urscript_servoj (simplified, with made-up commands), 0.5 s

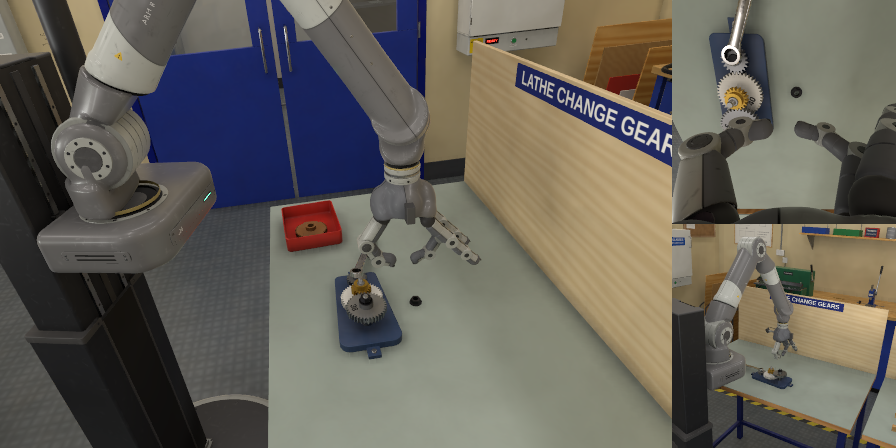R joints -11 31 -5 115 -6 39 -19, 542 54 114, 0 0 -100, 98 21 0, 26, tips 0 -26 157, 30 125 157, 0 23 160, -30 123 158. Torso joints 860. Base. Camera 544 -642 619, -15 85 -51, 99 12 -9
servoj([-0.1892, 0.5447, -0.0878, 2.0138, -0.0999, 0.6760, -0.3361])
rq_move(211)
set_thumb([0.000, -0.026, 0.157])
set_index([0.030, 0.125, 0.157])
set_middle([0.000, 0.023, 0.160])
set_ring([-0.030, 0.123, 0.158])
set_torso([0.860])
set_base([0.000, 0.000, 0.0000])

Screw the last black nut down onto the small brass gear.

servoj([0.0035, 0.5880, 0.1677, 1.9454, -0.3421, 0.7220, -1.1337])
rq_move(212)
set_ring([-0.030, 0.125, 0.157])
